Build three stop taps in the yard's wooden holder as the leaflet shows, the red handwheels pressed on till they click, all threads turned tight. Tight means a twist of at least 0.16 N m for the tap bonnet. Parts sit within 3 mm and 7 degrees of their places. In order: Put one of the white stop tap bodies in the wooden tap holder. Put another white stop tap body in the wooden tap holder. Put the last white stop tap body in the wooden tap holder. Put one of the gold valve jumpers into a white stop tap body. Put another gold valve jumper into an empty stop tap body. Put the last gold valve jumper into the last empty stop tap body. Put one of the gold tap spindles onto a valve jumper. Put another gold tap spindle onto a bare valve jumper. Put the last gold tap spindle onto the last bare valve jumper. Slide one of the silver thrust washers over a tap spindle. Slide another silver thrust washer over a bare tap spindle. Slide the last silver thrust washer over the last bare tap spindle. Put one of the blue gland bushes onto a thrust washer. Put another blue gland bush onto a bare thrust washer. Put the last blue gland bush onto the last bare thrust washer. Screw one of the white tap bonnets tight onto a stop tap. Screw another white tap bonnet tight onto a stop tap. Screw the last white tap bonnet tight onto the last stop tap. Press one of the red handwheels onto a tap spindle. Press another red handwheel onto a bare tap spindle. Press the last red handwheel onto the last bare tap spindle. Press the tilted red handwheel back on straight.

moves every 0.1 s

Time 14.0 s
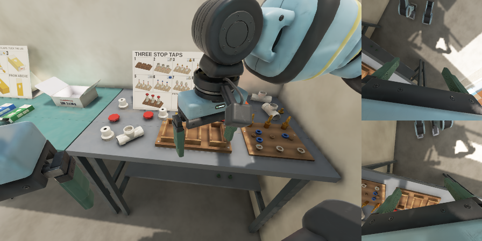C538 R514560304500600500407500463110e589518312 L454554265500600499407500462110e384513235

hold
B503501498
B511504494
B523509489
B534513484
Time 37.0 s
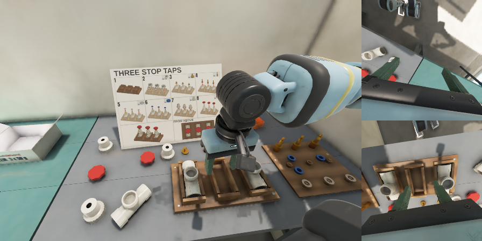C538 R524585304501600499402501480057e599529311 L420565252500600499407500462110e366529200

R450500487500508501500
R450501487500508501500
R450501487500509501500e445491510
R450501487500509500500
R450501488500508500500
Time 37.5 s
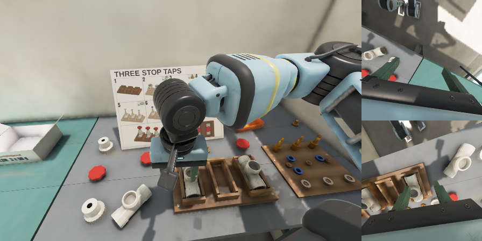C538 R496586298501600500400500496057e569525318 L419565252500600499407500462110e365530200

R450501488500508501500
R450501488500508501500e449497495
R450501487500508501500e448496491
R459506489500507500500
R475514494500504500500
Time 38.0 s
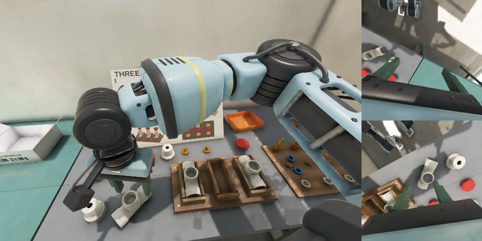C538 R470587291501600499401501511057e542525315 L419565252500600499407500462110e366530200

R489516498500502501500
hold
hold
R500500500
hold
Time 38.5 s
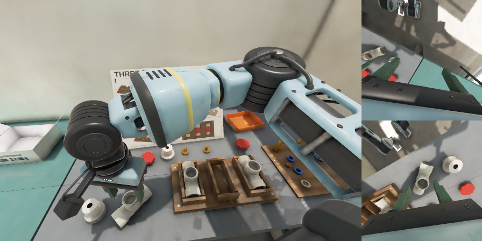C538 R467591290500600499401500513057e539527315 L419565252500600499407500462110e365530200

R500504501501500500500
R499511503
R499516503
R499517502
R500515500
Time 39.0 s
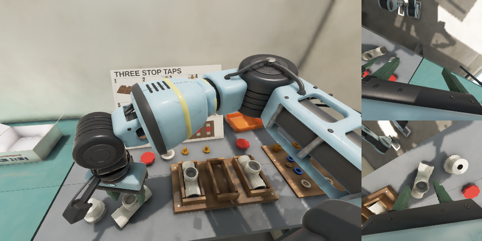C538 R467598291500600500401500513057e538530315 L419565252500600499407500462110e365530200

R500510500
R500506500
R500502500
hold
R500499500500500500460
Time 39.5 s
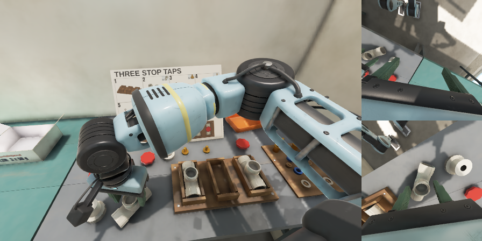C538 R467600291500600500401500513057e538532316 L419565252500600499407500462110e365530200

R500500500500500500460
R500500500500500500460
R500501500500500500462
hold
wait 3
R500487500
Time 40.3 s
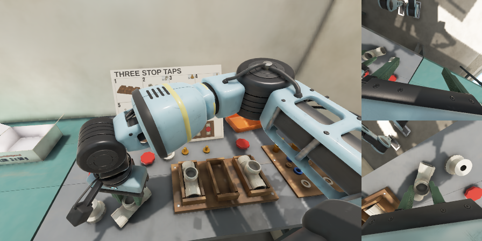C538 R467599291500600500401500513038e538532316 L419565252500600499407500462110e365530200

R501473500500499500500e503484498
R505464502500498500500e508478498
R511462503500496500500
R522465507500493500500
R533472509500489500500
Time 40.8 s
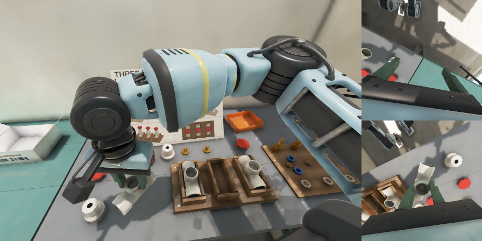C538 R474581294499600500400499504038e545523316 L419565252500600499407500462110e366530200

R542482512500485500500
R547491513500483499500e547498504
R549496514500483499500
R550498515500483499500
R550499515500483500500
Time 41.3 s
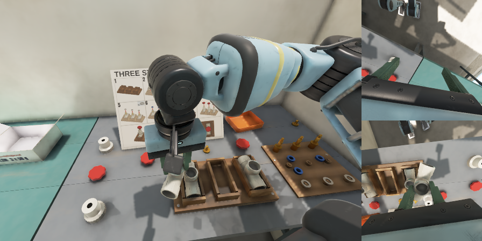C538 R500577301499600501404499473038e572523317 L419565252500600499407500462110e365530200

R549499514500483500500
R549499514500482499500e552507488
R549500514500482499500
R547507514500484499500
R542515512499486500500
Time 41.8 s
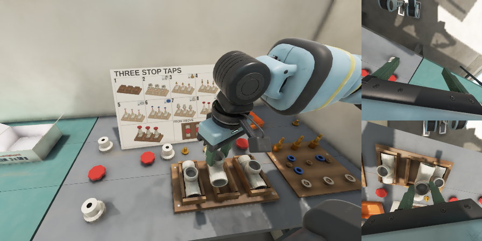C538 R526578308499600500417499444038e600529311 L419565252500600499407500462110e365530200

R527522508499491499500
R512523504500496499500
R503514501
R500504500
hold
hold
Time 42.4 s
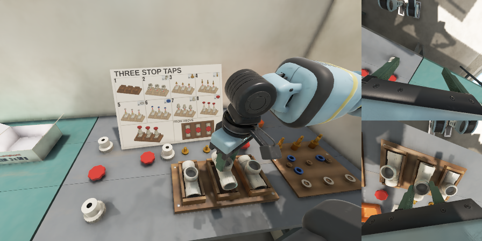C538 R531586309500600500420500439038e607535308 L419565252500600499407500462110e365530200

R500503500
R500506500500499500500
R501507499
R501507499
R500510500
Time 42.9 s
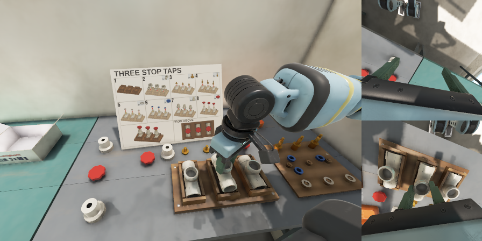C538 R531589309500600500421500439038e608536308 L419565252500600499407500462110e365530200

R500513500e500502500
R500514500
R500512500
R500508500
hold
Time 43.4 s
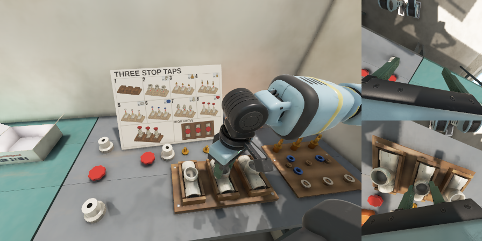C538 R531595309500600500421500439038e608538308 L419565252500600499407500462110e365530200

hold
R500501500500500500514
hold
hold
hold
R500492500
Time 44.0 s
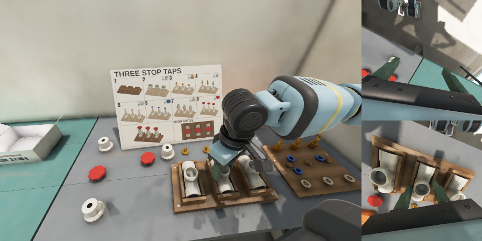C538 R531596309500600500421500439052e608539308 L419565252500600499407500462110e365530200

R500478500
R506469505501503500500
R516468512501508501500
R528477520502513502476
R538492526503517502500
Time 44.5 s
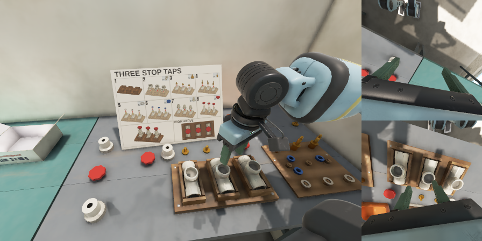C538 R538582314498600502415499448045e614535303 L419565252500600499407500462110e366530200

R543502530504519501500
R544505532504519501500
R543505532504519501500
R544505531504520501500
R544505531505520500500
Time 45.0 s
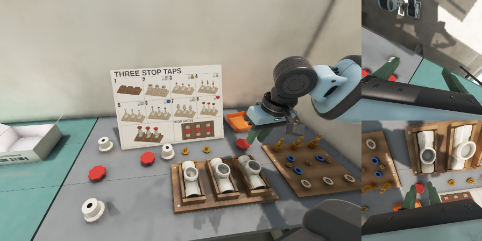C538 R561584330498600509402499481028e629540289 L419565252500600499407500462110e365530200

R545505532505519500500
R544505532505519500500
R544505531505520500500
R544505531505519499500
R545505531505519499500
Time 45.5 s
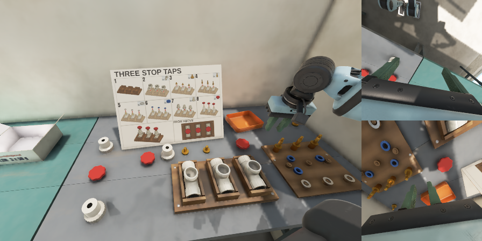C538 R586587347503598518402500518028e634543281 L419565252500600499407500462110e365530200

R545505531504520498500
R545505531504520498500
R544505531504519498500
R545505530505519498500e496497506 Le501500500
R544505530504519497500e495497509
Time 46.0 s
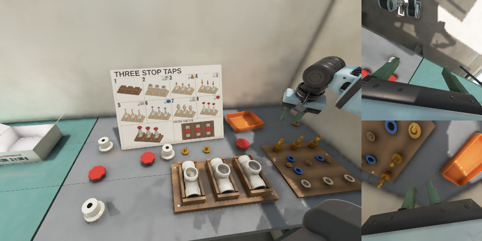C538 R610590364513597522415500552028e634543282 L419565252500600499407500462110e365530200

R544504531504519497500e491498514
R544505531504519497500e488498519
R545505531504520496500e484497521
R537509525503517497500
R523516517502510498500
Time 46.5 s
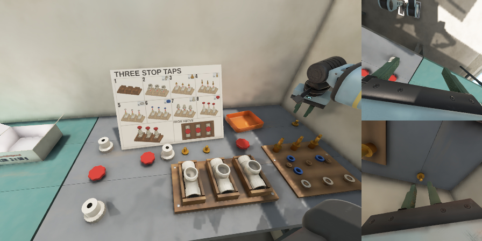C538 R634593379526595520438500578028e627542291 L419565252500600499407500462110e365530200

R511517509501505498500
hold
hold
hold
hold
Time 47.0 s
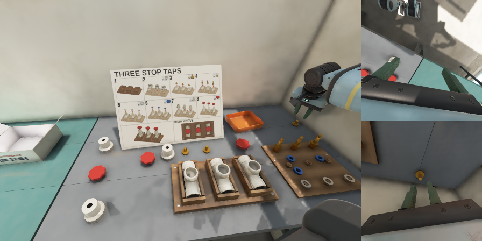C538 R637597381528594520441500581028e625543294 L419565252500600499407500462110e365530200

R500508500
R500516499501500501500
R500518499
R500515499
R500512500
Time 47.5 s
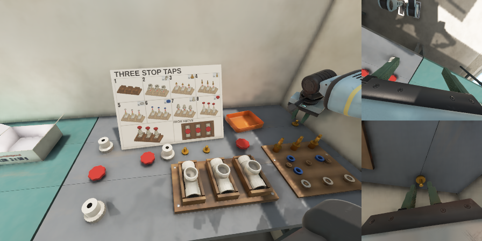C538 R637604381527594521441499581028e625545293 L419565252500600499407500462110e365530200

R500508500
hold
hold
R500500500500500500472
hold
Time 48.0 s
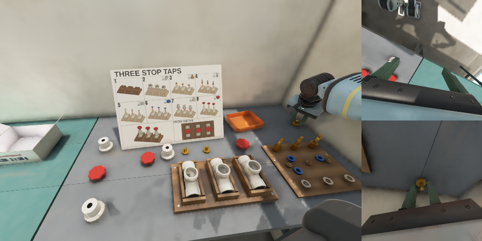C538 R637606381527594521441499581020e625545293 L419565252500600499407500462110e365530200

hold
hold
hold
hold
R494486498500498500500
R487474496500495500500
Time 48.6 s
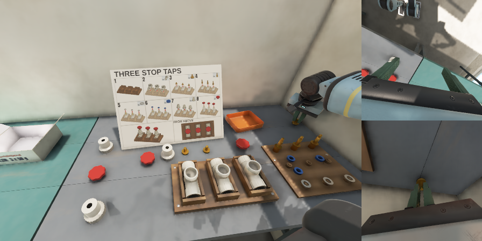C538 R635602380527594522440499580009e626545293 L419565252500600499407500462110e365530200

R472473490500489500500
R458479485499484500500
R451482482499482500500
R449483482500481500500
R448484482500481500500
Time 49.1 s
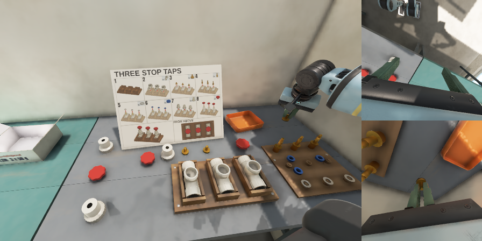C538 R612592372520594529418500558009e631543286 L419565252500600499407500462110e365530200

R448483482499481500500e501494498 Le500500499
R448483482499481501500
R448483481500481501500
R448485481499481500500
R448484481499481500500
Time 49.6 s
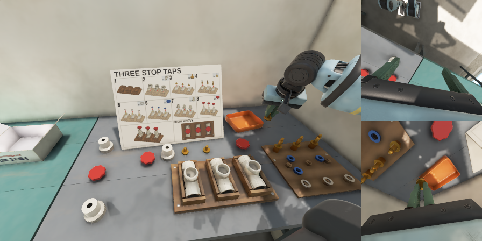C538 R584583362509594533403500526009e630541287 L419565252500600499407500462110e365530200

R449484482500481500500
R451486482500482500500e489492511
R463497486499486501500
R477509492499492501500
R489511496500496500500
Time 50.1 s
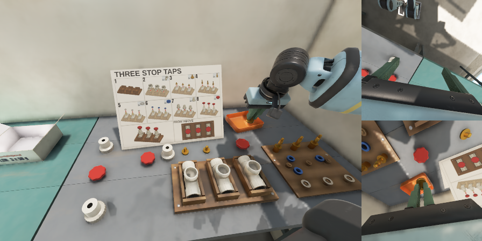C538 R565581355500594534400500502009e626539292 L419566252500600499407500462110e365530200

hold
hold
hold
B498502496
B495508485
B490517470
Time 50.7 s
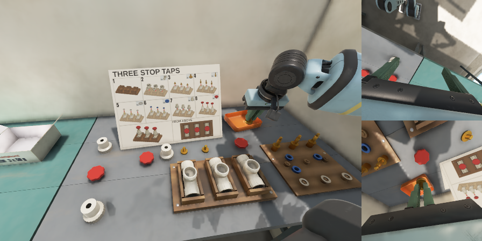C538 R564582355500594534400500501009e626539292 L419565252500600499407500462110e365530200

R499499498500500500500 B486524457
B483529448
B483531445
B484530448
B486525456
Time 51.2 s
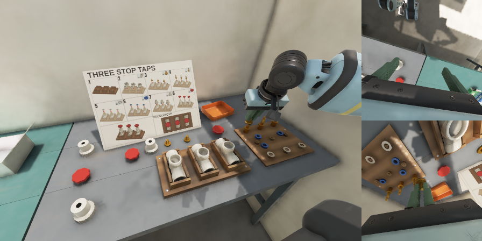C538 R564581355500594534400499501009e626539292 L419566252500600499407500462110e365530200

B490517468
B495508484
hold
hold
R500500501
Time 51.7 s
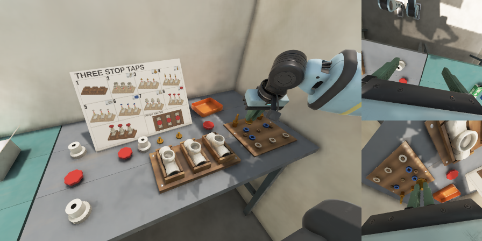C538 R564582355500594534400500501009e626539292 L419565252500600499407500462110e365530200

hold
hold
hold
R487502496500495500500
R473503491500491500500
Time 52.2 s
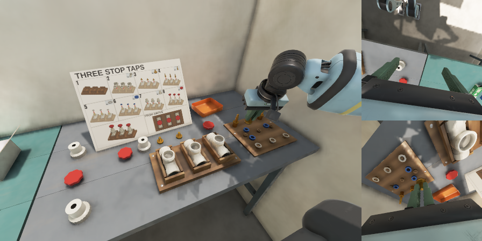C538 R562582355499594534400499498009e625539293 L419565252500600499407500462110e365530200

R462505486500487500500
R456505484500484500500
R453506483500483500500
R454506484500483500500e479496519
R463505487499486500500e482495515
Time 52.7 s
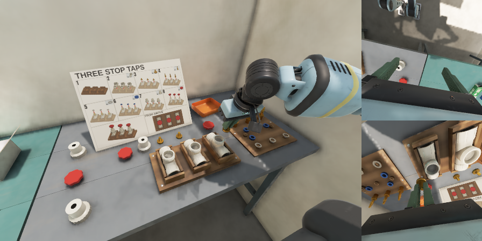C538 R539585347490594533404500470009e616539302 L419566252500600499407500462110e365530200

R474503490500490500500
R487501495
R496500499500499501500
hold
hold
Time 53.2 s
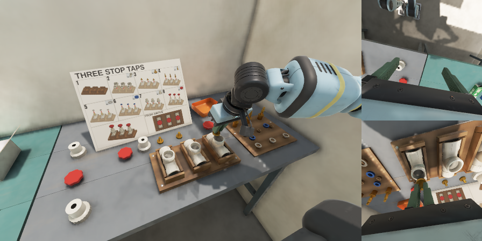C538 R532585344487594532408500462009e612538304 L419566252500600499407500462110e365530200

hold
R504501493
R508502487499500500500
R506503490
R502504496
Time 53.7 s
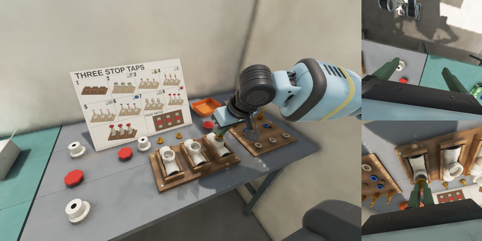C538 R534586341486594531408499462009e615539303 L419565252500600499407500462110e365530200

R500507499
R500508500
R501509500
R501509500
R500506500
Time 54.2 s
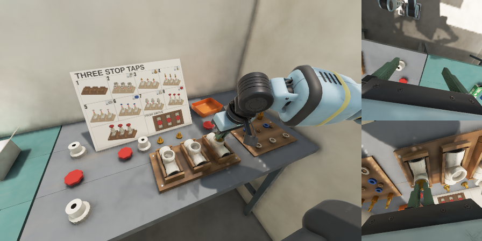C538 R535590340487594531408499462009e615540303 L419566252500600499407500462110e365530200

hold
hold
R500501500500500500513
hold
hold
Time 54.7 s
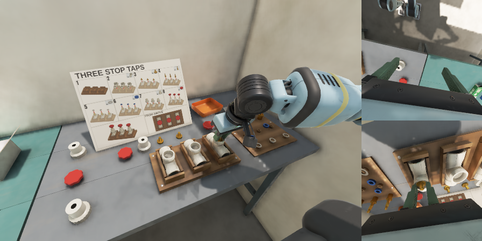C538 R535591340487594531408499462022e615540303 L419566252500600499407500462110e365530200

hold
R500497500
R499486500
R496476501500500499505
R481482505497500498500e479488515
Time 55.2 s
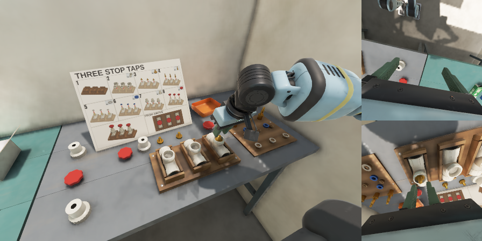C538 R533585341487594530407500462028e614539303 L419566252500600499407500462110e365530200

R465494508494500497500e462490526
R455506511493501497500e451494528
R452513511493501497500e449498525
R452514511493500497500
R452515511492500497500
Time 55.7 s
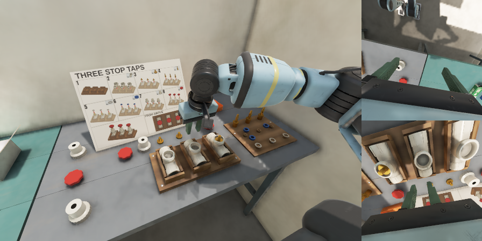C538 R511588346493598518407500463027e589536316 L419566252500600499407500462110e365530200

R452515511492501497500
R451515511493501497500
R452514511493500497500
R453514511493500498500
R462512509494500498500
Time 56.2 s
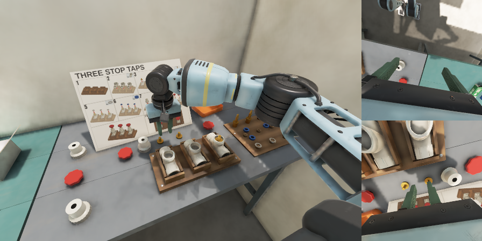C538 R483597352499600502407500464027e556541320 L419566252500600499407500462110e365530200

R472508507496500498500e459503494
R486504504e479499496
R496501502
hold
R500500500
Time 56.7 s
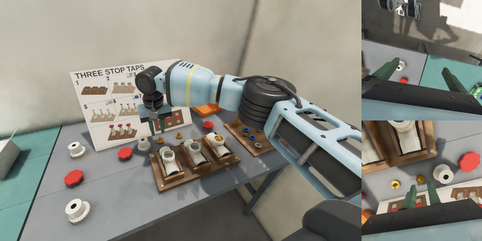C538 R478598354500600500407500464027e545542318 L419565252500600499407500462110e365530200

R500501500
R502507500
R504515500500501501500
R504518500
R502516500
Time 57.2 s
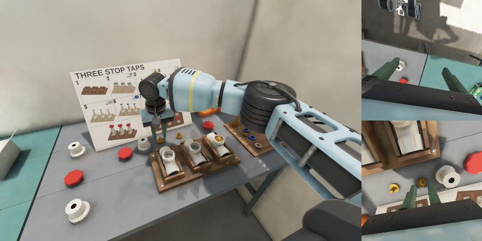C538 R479604354499600500407499465027e547544319 L419566252500600499407500462110e365530200

R500511500
R499507500
hold
hold
R501500500501500500472
